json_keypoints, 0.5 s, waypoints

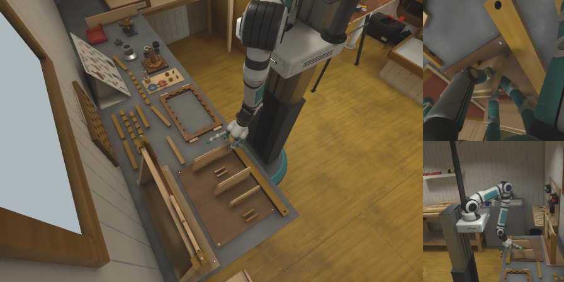R 348 159 71, 41 0 -91, 0 100 0, 13, tips 0 -12 148, 113 -36 129, 9 13 148, -9 13 147, -112 -36 129. Base. Camera 688 615 993, -25 -48 -84, -86 51 -3
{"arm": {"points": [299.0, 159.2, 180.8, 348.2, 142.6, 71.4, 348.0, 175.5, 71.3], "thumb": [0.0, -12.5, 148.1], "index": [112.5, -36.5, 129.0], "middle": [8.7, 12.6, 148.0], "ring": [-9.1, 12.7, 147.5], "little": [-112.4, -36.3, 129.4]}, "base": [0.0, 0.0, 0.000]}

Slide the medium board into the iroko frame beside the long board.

{"arm": {"points": [315.0, 160.4, 216.7, 363.2, 149.7, 106.9, 363.3, 169.7, 106.8], "thumb": [0.0, 2.9, 138.4], "index": [104.2, -33.7, 136.4], "middle": [1.6, 1.3, 140.0], "ring": [-2.6, 2.0, 139.9], "little": [-103.9, -33.6, 136.9]}, "base": [0.1, -0.4, 0.000]}
